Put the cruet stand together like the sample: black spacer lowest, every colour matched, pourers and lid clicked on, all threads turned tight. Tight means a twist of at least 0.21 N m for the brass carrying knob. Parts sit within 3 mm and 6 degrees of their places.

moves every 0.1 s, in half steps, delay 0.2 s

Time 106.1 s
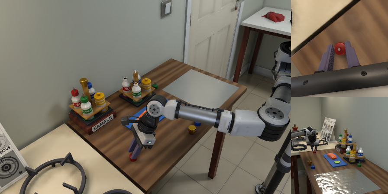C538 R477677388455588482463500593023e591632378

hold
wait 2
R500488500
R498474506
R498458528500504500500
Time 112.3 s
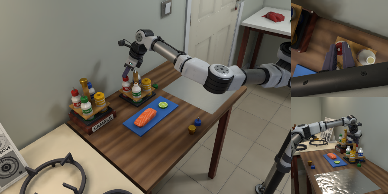C538 R466650488452587510520499598017e559618422

R508490498500500498500
R516474495
R524452495
R526440492
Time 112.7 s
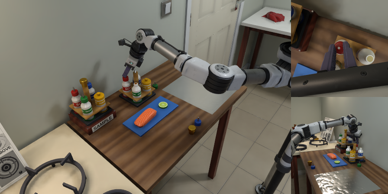C538 R467649488452587510520499598017e559617422

R522444493
R516460495
Re494514504
Re486546509
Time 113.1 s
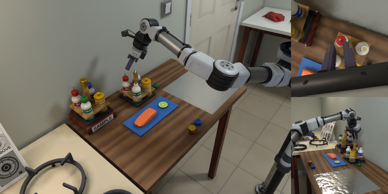C538 R472637486452587510520499598017e561613420

R498504502e483558515
Re483556521
R502500500498500500508e484556527
R521504487498500498500e496548500
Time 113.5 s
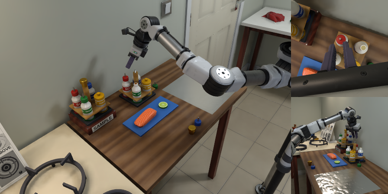C538 R472636486452587511520499598017e559619421

R548508469e514536457
R571512452e526532428
R583522445500502498500
R587530443500502496500
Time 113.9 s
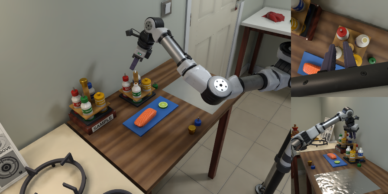C538 R479637481453588510520500598017e559629420

R589530443500502496500
R591532443
R589532443500502496500e552540433
R589532443e556540437
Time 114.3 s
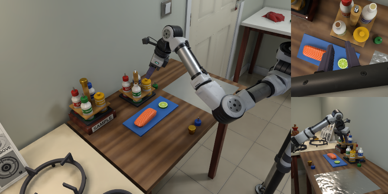C538 R498642469453588510521500598025e567639404

R589532443e561542440
R589532443500502496500e565542444
R591532443500502494500e569542448
R591532443e575544450
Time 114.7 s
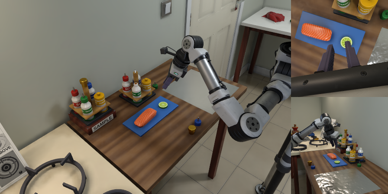C538 R516649457454588510521500598025e579648390

R589532443
R589532443500502496500
R589532443
R585530445500502496500
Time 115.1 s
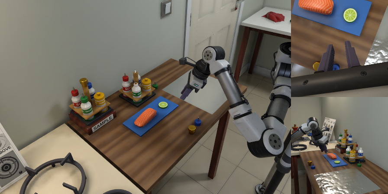C538 R535655445455589510522500598025e595658380

R577528449e593534477
R562522460e573526488
R541514474500500496500e538534504
R521508489e509530512
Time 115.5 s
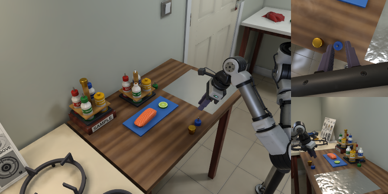C538 R552661434457590510522500597025e615668374

hold
R502502500
hold
hold
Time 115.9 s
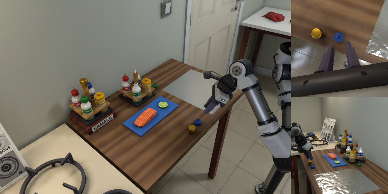C538 R556663431458590510522500597025e620674375

R496506498
R488514499
R482526499
R476538501
R476546503
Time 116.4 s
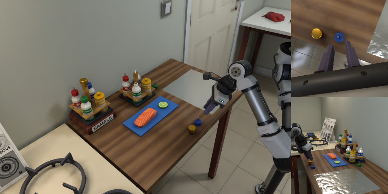C538 R555664431458590510522500597025e620675375

R478548505498502500500e505540524
R482540505e503538524
R486528505
R492516500
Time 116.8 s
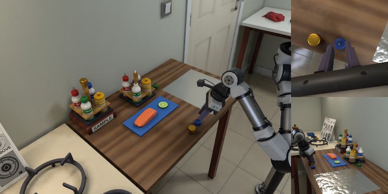C538 R550673431458590510523500597025e621682379

hold
hold
R500500500500500500475
hold
